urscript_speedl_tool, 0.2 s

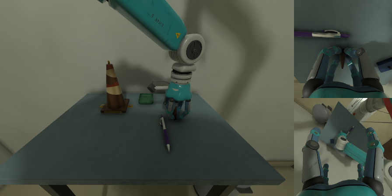R 139 -190 224, 0 100 0, -99 0 13, 126, tips 0 -73 123, 72 0 123, 0 72 123, -72 0 123. L 102 226 287, 0 100 -1, -73 1 68, 15, tips 0 14 123, 14 0 124, 0 -15 123, -14 0 124. Base. Camera 242, 0 48 88, 100 0 0

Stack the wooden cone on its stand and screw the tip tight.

speedl(in_tool([0.000, 0.000, 0.000, 0.00, 0.00, 0.00]), a=5) # right
rq_move(0) # right
set_thumb([0.000, 0.000, 0.000]) # right
set_index([0.000, 0.000, 0.000]) # right
set_middle([0.000, 0.000, 0.000]) # right
set_ring([0.000, 0.000, 0.000]) # right
speedl(in_tool([0.000, 0.000, 0.000, 0.00, 0.00, 0.00]), a=5) # left
rq_move(255) # left
set_thumb([0.000, -0.040, -0.012]) # left
set_index([-0.048, 0.000, -0.022]) # left
set_middle([0.000, 0.049, -0.021]) # left
set_ring([0.040, 0.000, -0.022]) # left
set_base([0.000, 0.000, 0.00])
